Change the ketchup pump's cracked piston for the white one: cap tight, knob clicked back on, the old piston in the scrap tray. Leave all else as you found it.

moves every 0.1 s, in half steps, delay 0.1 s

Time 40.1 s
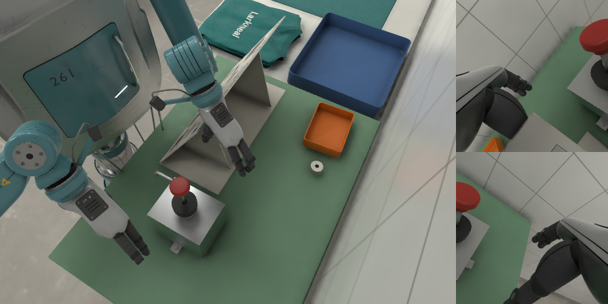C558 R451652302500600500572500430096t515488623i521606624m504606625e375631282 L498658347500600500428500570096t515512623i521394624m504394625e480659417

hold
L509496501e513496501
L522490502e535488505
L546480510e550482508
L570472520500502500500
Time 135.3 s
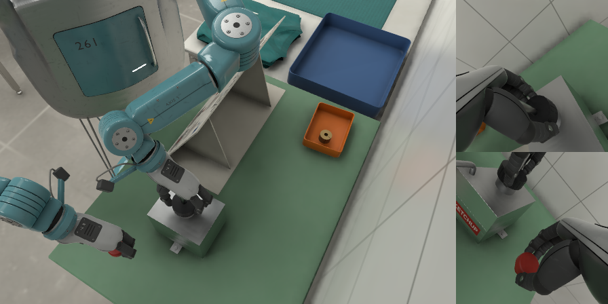C558 R440679303500600500595500470030t515525624i523571625m506571625e349637332 L476670323500600500406500534048t526485624i522421625m504423625e504611382

L500450500t495508500i500492500m501492500e507468498
L500420500t493510500i501490500m501490500e509434496
R500492500 L501400498t493507500i501493500m502492500e503408495
R500476500500496500500 L502396499t494503500i501499500e502400501
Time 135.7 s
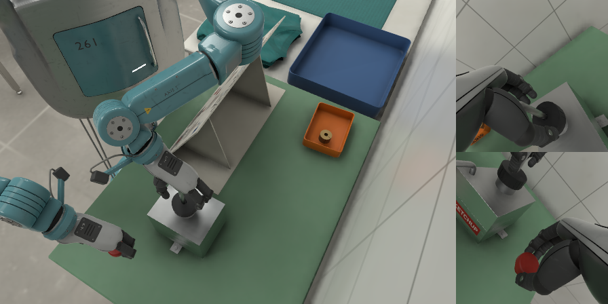C558 R440679303500600500595500470030t515525624i523571625m506571625e349637332 L476660323500600500406500535061t522491624i523414626m505416626e505604382

R500452500500492500500 L513408499500504500500e508414508
R500424500500488500500 L528432495500514500500e528442520
R502402501500484500500 L544456491502524501500t499499500e541464525
R502392501500482500500 L559474489502532501500
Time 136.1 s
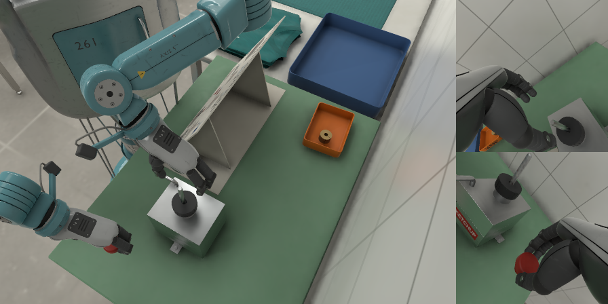C558 R440670303500600500597500475030t515525624i523571625m506571625e349633330 L479641323501600500408501539067t516495624i524413625m506413625e508587384

R507392504500482500500 L570482487500538500500
R522400512500480500500 L574484486499540502500
R541418523502478501500t502533487i499481494m500483494 L574484486499538502500
R564442533502478501500 L574486486500538500500
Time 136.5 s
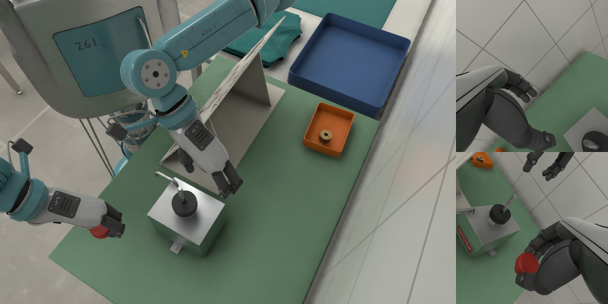C558 R442648304500600500599499488030t515525624i523571625m506571625e353625325 L492636321500600500421500561066t516494624i524413626m506413625e520584392

R581468544500480500500 L574486486498538499500
R592488551500482500500 L574484486498538501500
R596500552500482500500 L572484486499538502500
R594506552500484500500 L572486486500538500500
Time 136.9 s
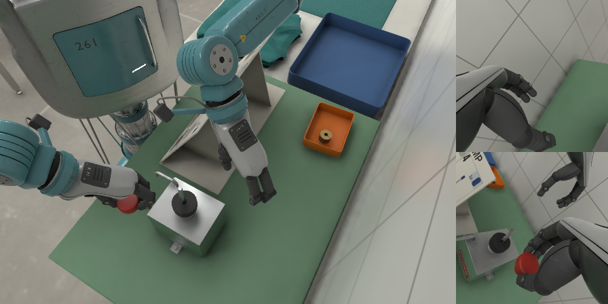C558 R457640313500600500600500503030t513525624i524570625m507571625e370621322 L508633318500600500441500580066t516494624i524413626m506413625e531585402

R581506544498486499500 L561486487500534500500
R560504532498490499500 L546490491498524499500
R534502519501494498500t505533488i497483495m499484494 L526494494498514499500
R512502509 L511498499
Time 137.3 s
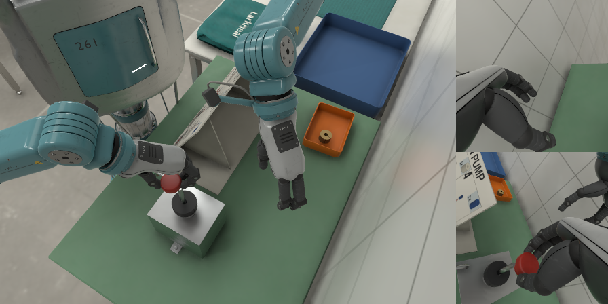C558 R474641322499600500599501514030t513525624i524570625m507571625e385620323 L520630316499600500461500592066t516494624i524413626m506413625e536587408

hold
R500500500
Rt505532488 L500500500
hold
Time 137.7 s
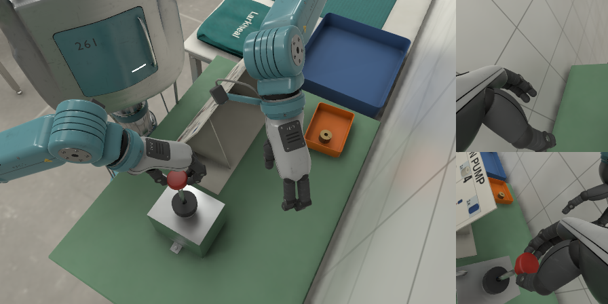C558 R476641323500600500599500514030t514525624i523570625m506571625e387621324 L522630315500600499463500593066t516494624i524413626m506413625e537587408

hold
Rt504533488m500484494
hold
R499500502t504534487i498482495
hold
Rt504533488
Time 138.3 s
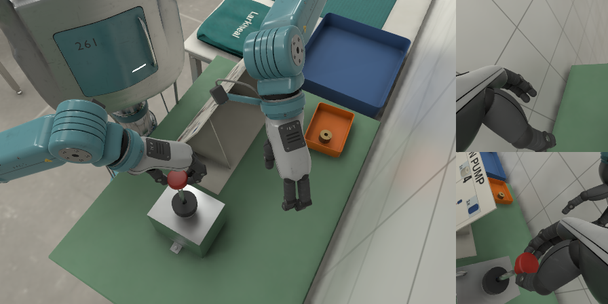C558 R476641324500600500599500514031t514525624i523570625m506571625e387621324 L522630315500600499463500593066t516494624i524413626m506413625e536587408

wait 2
R500506500
R499512498t504532488i498483495
R497514497
R496514499
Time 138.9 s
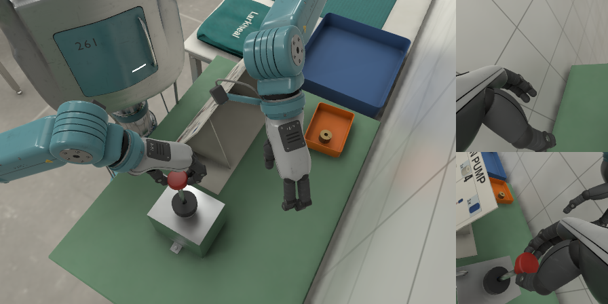C558 R476642324500600500599500514031t514525624i523570625m507571625e386622324 L522630315500600499463500593066t516494624i524413626m506413625e536587408

R498510499
Rt505533488i498482495
hold
hold
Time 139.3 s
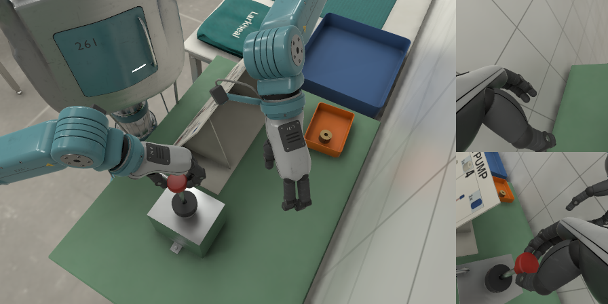C558 R475644323500600500599500515031t515525624i523570625m507571625e386623324 L522630315500600499463500593066t516494624i524413626m506413625e536587408

R500502500
R500506500
R499510502
R499512502
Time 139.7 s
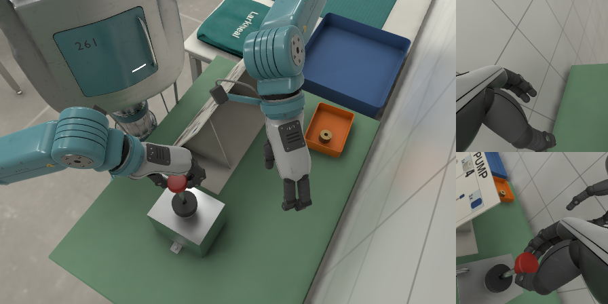C558 R475645323500600500599500514031t515525624i523570625m507571625e386623324 L522630315500600499463500593066t516494624i524413626m506413625e536587408

R500512500
R500512500
R500512500
R500512500
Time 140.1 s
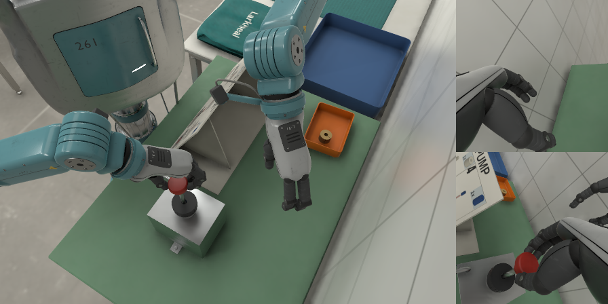C558 R475647324500600500599500514031t515525624i523570625m507571625e385624325 L522630315500600499463500593066t516494624i524413626m506413625e536587408

R500512500
R500512500
R500514500
R500518500499500502500
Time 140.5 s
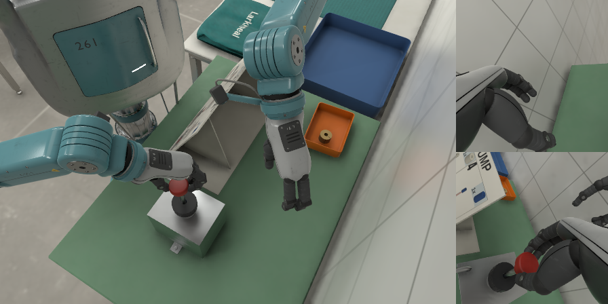C558 R475649324501600500599499514031t515525624i523570625m507571625e385625325 L522630315500600499463500593066t516494624i524413626m506413625e536587408

R498522499
R498526499
R501500498500500500500t504535486
hold
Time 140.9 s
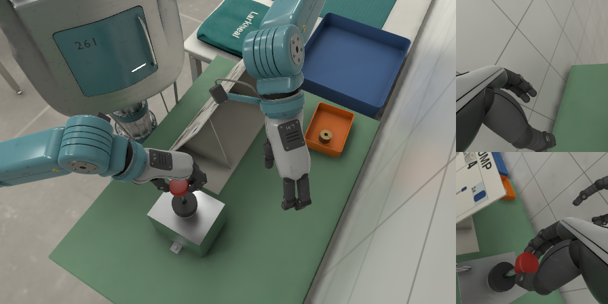C558 R475649323501600500599499514031t515525624i523570625m507571624e385626325 L522630316500600499463501593066t516494624i524413626m506413625e536587408

hold
R499502502
hold
hold
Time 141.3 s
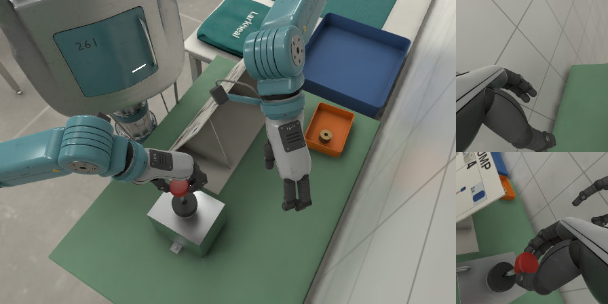C558 R476649323501600500599499514030t515525624i524571625m507571625e385626325 L522630315500600499463500593066t516494624i524413626m506413625e536587408

R498500499501500502500t503532488i498484495m499485494
Rt501515496i499493498m500493498
Rt500499500i500501500m501500500
Rt500499500m500501500
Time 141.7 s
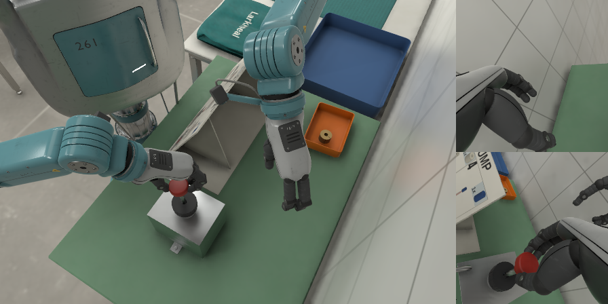C558 R475649323500600500599500514031t515525624i524571625m506571625e385625325 L522630315500600499463500593066t516494624i524413626m506413625e536587408

R500500500t500499500i500502500m500502500
R500496500i500501500m500501500
R500482500t500498500i500502500m500502500
R501464498t500490500i500508500m500509500
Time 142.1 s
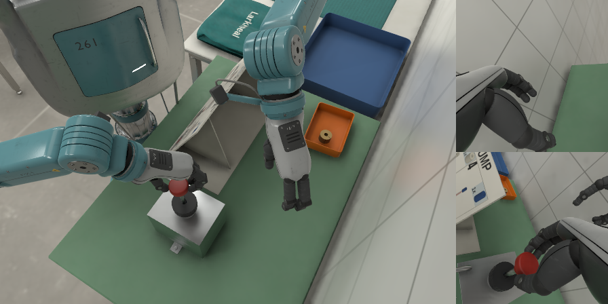C558 R475649323500600500599500514036t515522624i524573625m507573625e385625325 L522630315500600499463500593066t516494624i524413626m506413625e536587408

R502442484t500485500i500513500m500514500
R505428466t500483500i500517500m500517500
R509430440t500487500m500512500
R512442424i500506500m500506500
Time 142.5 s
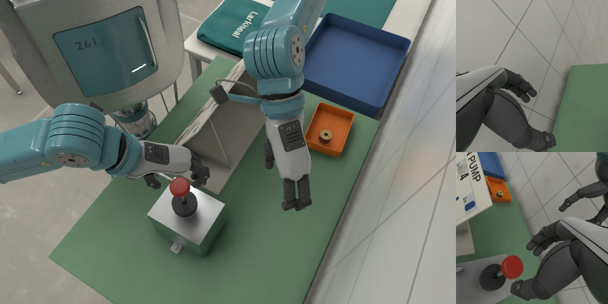C558 R476638320500600500599500514061t515510624i524586625m507586625e388619323 L522630315500600499463500593066t516494624i524413626m506413625e536587408

R509458434m500501500
R505472456
R502486478
R500496492498500499500
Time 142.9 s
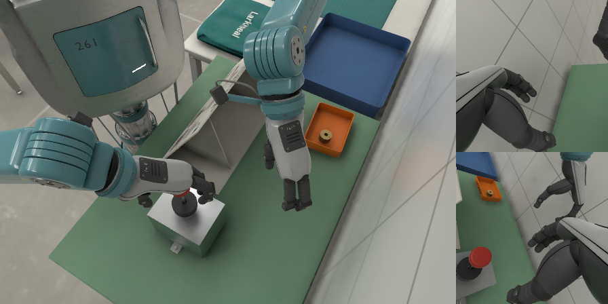C558 R478629307500600501599500515075t515502624i524592625m507592625e394609323 L522630315500600499463500593066t516494624i524413626m506413625e536587408

hold
hold
hold
hold
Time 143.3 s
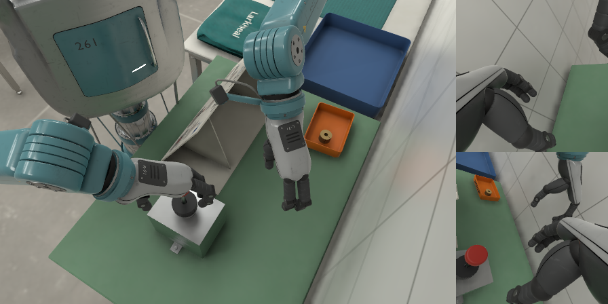C558 R478628306500600500599500515075t515502624i524592625m507592625e394609323 L522630315500600499463500593066t516494624i524413626m506413625e536587408

hold
hold
hold
hold
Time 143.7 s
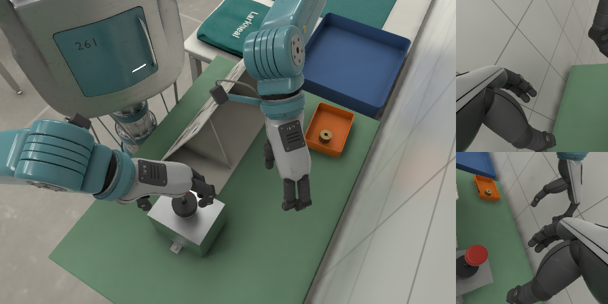C558 R478628306500600500599500515075t515502624i524592625m507592625e394609323 L522630315500600499463500593066t516494624i524413626m506413625e536587408

done
